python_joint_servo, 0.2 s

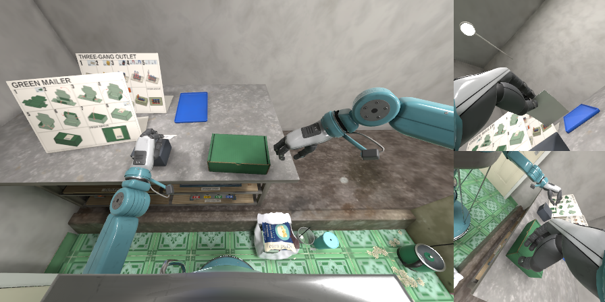R joints 90 65 -88 118 101 -54 -42, 423 -197 1017, 17 -3 -99, 6 100 -2, 26, tips 15 26 124, 21 67 125, 4 67 125. L joints -8 12 -6 124 123 12 -116, 501 232 1019, 91 0 -41, -41 0 -91, 0, tips 16 -40 123, 21 -50 125, 4 -51 125. Torso joints 341. Base. Head 0 50. Camera 133 0 1392, 64 0 -77, 0 -100 0
right.servo_j([1.571, 1.135, -1.543, 2.062, 1.765, -0.934, -0.731])
right.gripper.move(0.026)
right.move_thumb(0.015, 0.026, 0.124)
right.move_index(0.021, 0.067, 0.125)
right.move_middle(0.004, 0.067, 0.125)
left.servo_j([-0.146, 0.210, -0.102, 2.156, 2.155, 0.216, -2.024])
left.gripper.move(0.000)
left.move_thumb(0.016, -0.040, 0.123)
left.move_index(0.021, -0.050, 0.125)
left.move_middle(0.004, -0.051, 0.125)
torso.move(0.341)
base.move(0.000, 0.000, 0.000)
head.move(0.000, 0.879)

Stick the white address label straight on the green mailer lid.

right.move_thumb(0.016, 0.026, 0.124)
right.move_index(0.021, 0.068, 0.125)
right.move_middle(0.004, 0.068, 0.125)
left.servo_j([-0.057, 0.119, -0.265, 2.093, 1.986, 0.293, -1.990])
left.move_thumb(0.016, -0.047, 0.121)
left.move_index(0.020, -0.043, 0.122)
left.move_middle(0.004, -0.048, 0.124)
